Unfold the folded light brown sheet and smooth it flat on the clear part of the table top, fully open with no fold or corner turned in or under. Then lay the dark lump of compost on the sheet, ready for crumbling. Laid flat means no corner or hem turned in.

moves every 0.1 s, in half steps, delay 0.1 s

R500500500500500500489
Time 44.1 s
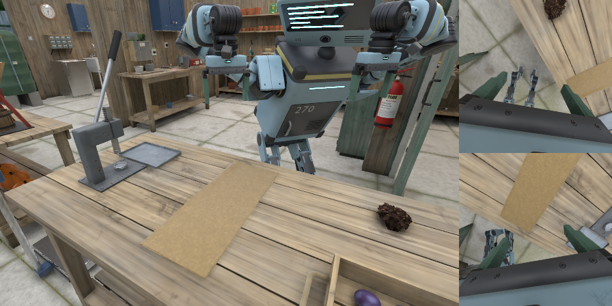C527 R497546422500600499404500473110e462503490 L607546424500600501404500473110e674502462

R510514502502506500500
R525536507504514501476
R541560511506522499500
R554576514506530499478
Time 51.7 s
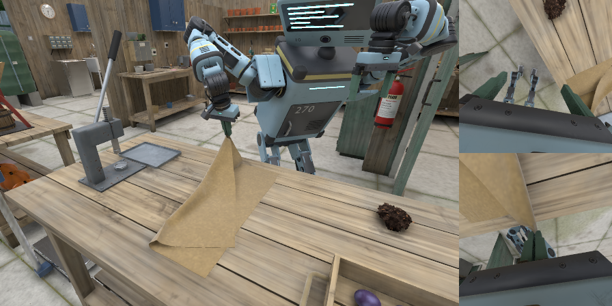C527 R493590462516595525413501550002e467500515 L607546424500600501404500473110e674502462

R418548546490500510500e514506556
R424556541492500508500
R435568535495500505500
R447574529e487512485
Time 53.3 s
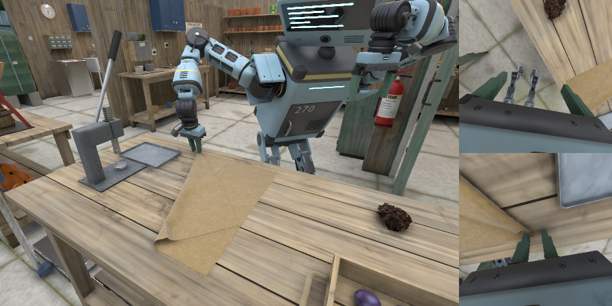C527 R460618481510598518413500550024e465506521 L607546424500600501404500473110e674502462

R479496514
R481492512
R492480508
R502464500e516486520
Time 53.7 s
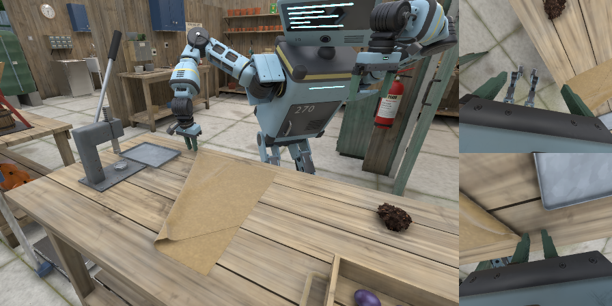C527 R455616484510598518413500550024e467505524 L607546424500600501404500473110e674502462

R506444473e516482510
R507436450e510482494
R504458462
R501486486
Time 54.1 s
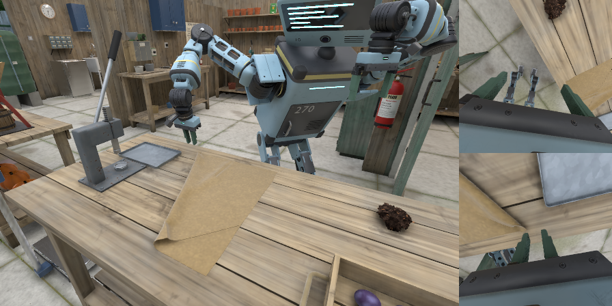C527 R456604478510598518413500550024e469501525 L607546424500600501404500473110e674502462

hold
hold
R510498473498494502500
R521496443493488503500
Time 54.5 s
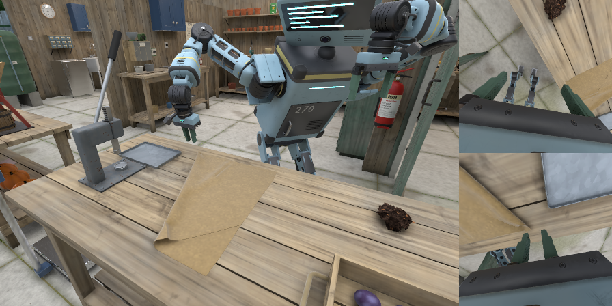C527 R457604477510598518413500550024e469501524 L607546424500600501404500473110e674502462

R528494416491484502500
R534494401489482504500
R535494395487480503500
R538492394487480503500e471530445
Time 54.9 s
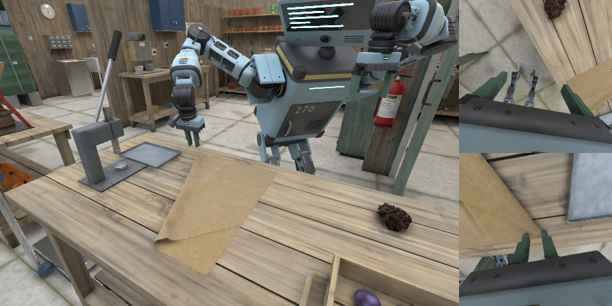C527 R463602457505599512407501538024e463504512 L607546424500600501404500473110e674502462

R538492394487480503500
R538492394487480505500
R538494392487480505500
R538496394485478503500
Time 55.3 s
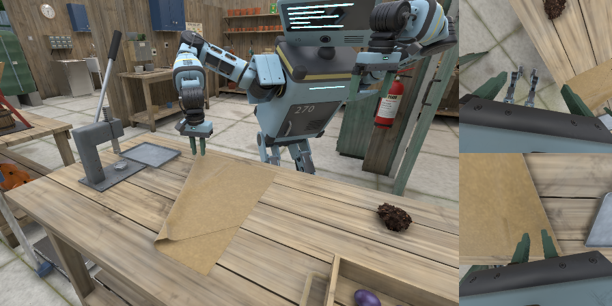C527 R472600433501600503403500523024e458512497 L607546424500600501404500473110e674502462

R539502394485476501500
R541506394485476501500
R543512395486478499500
R543514395486476499500
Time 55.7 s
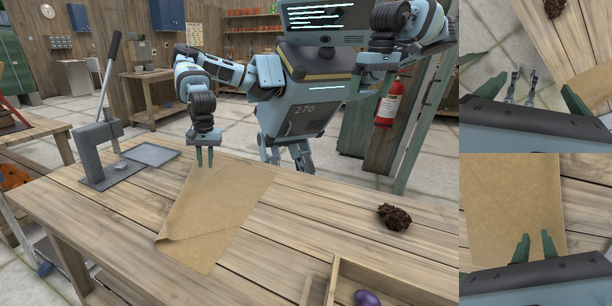C527 R481601410500600492400501505024e454526481 L607546424500600501404500473110e674502462

R543516395486476499500
R543518395486476499500
R545518395484472499500
R545518397482470500500e533592433
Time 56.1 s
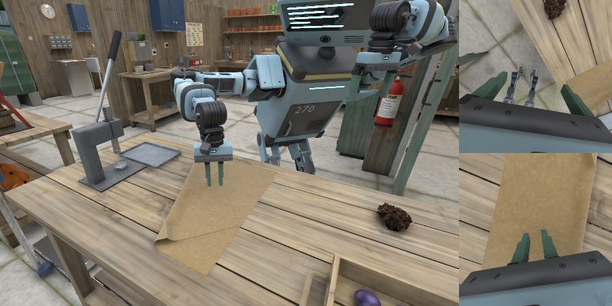C527 R490604386504598483401502486024e457550464 L607546424500600501404500473110e674502462

R540520410485478501500
R535522424492488500500
R524528448
R515528470498498502500
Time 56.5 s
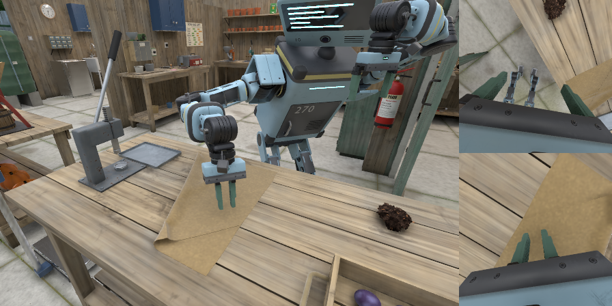C527 R499609368508597476404501472024e466564451 L607546424500600501404500473110e674502462

R505516487
R501504496
hold
hold
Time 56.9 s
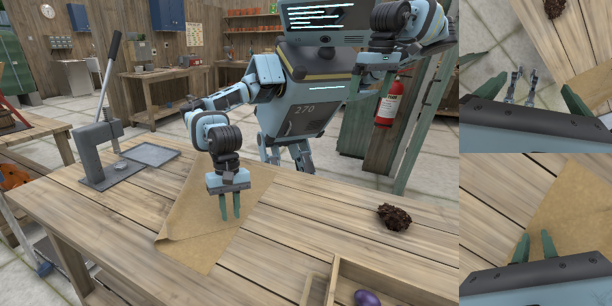C527 R500612365507597475404500472024e467565450 L607546424500600501404500473110e674502462

hold
R500504502
R498510502
R498512500
R500512500
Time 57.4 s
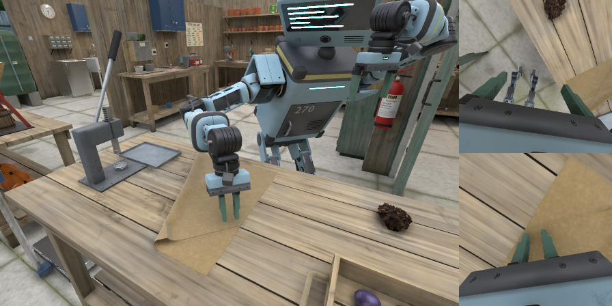C527 R500614365507597475404500472024e467566450 L607546424500600501404500473110e674502462

R500510500
R500510500
R500510500
R500510500
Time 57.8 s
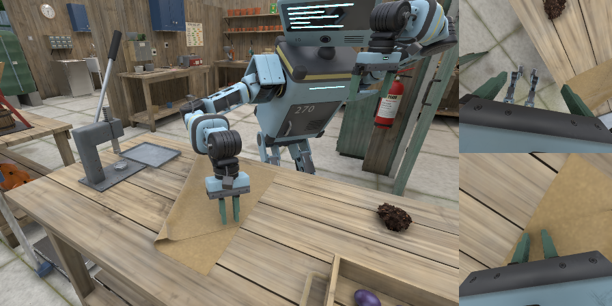C527 R500616365507597475404500472024e467566451 L607546424500600501404500473110e674502462

R500510500
R502512500
R502512500
R500500500
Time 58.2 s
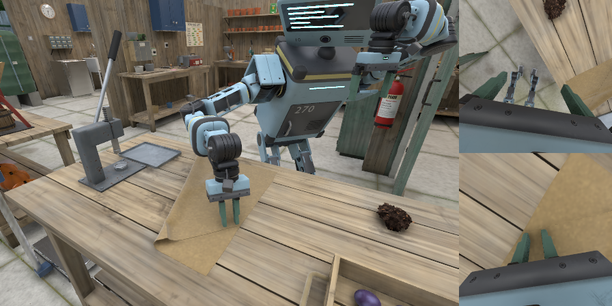C527 R500618365507597475404500472024e467567451 L607546424500600501404500473110e674502462

hold
hold
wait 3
R500502500
R500504500500500500490
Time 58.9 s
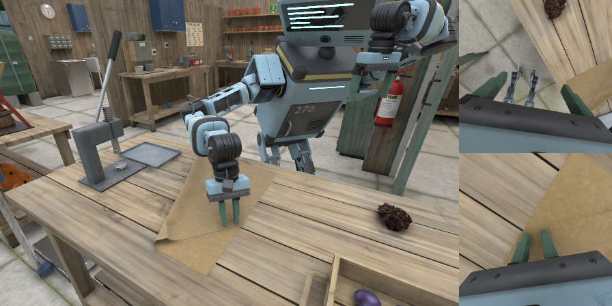C527 R500618365507597475404500472024e468567451 L607546424500600501404500473110e674502462

R500504500500500500490
R500504500500500500490
R500504500500500500493
R500504500500500500494
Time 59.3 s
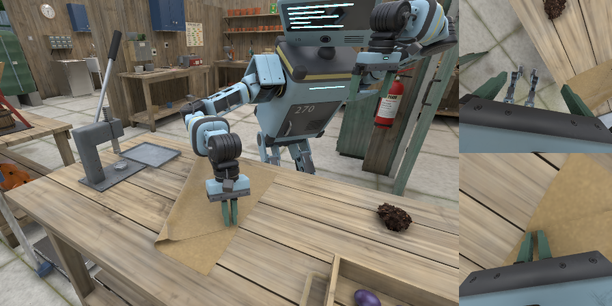C527 R500618365507597475404500472006e467567451 L607546424500600501404500473110e674502462

hold
R498504500
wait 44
R498498500
R498492500
R500480500
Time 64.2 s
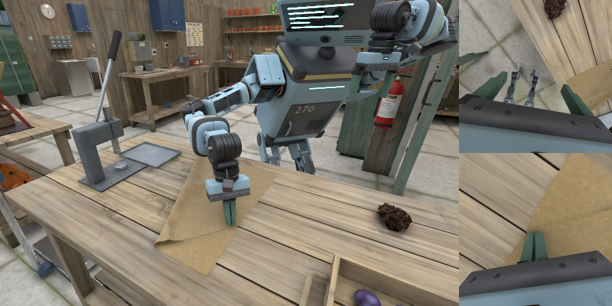C527 R500617365507597475404500472003e467567451 L607546424500600501404500473110e674502462

R500472500
R500480500
hold
hold
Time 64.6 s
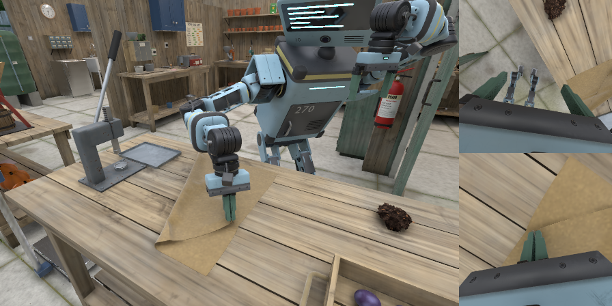C527 R500613365507597475404500472003e467566451 L607546424500600501404500473110e674502462

hold
R483478502
R462454504500502500500
R435448506496510499500
R414454508492520498500
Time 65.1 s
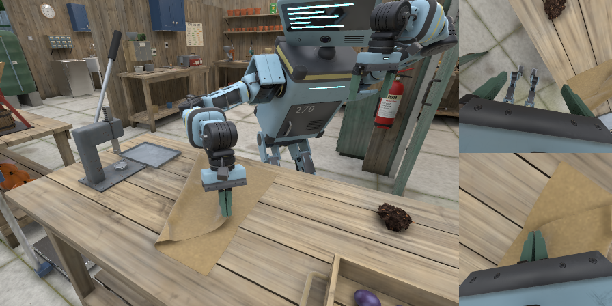C527 R494607366507596474404500474003e464561454 L607546424500600501404500473110e674502462

R402460509490528500500
R394464510488534499500
R391470511486536499500
R389474513486536499500
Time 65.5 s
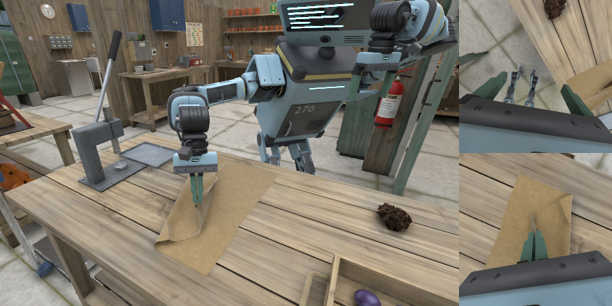C527 R472598368501594465400499496003e457548464 L607546424500600501404500473110e674502462

R387486512487534501500
R387498512487534503500
R385512512487536503500
R387520512485538505500
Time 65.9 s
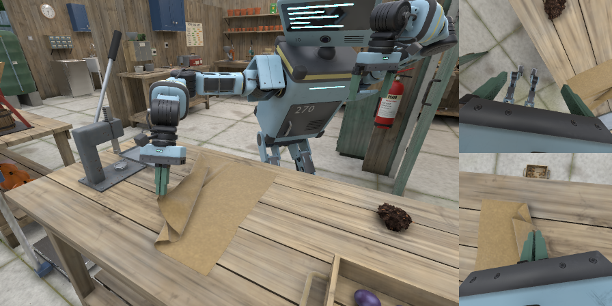C527 R446596371489590457403499523003e455538471 L607546424500600501404500473110e674502462

R391530511485540505500
R397536510487538505500
R406548508493522505500
R414556508
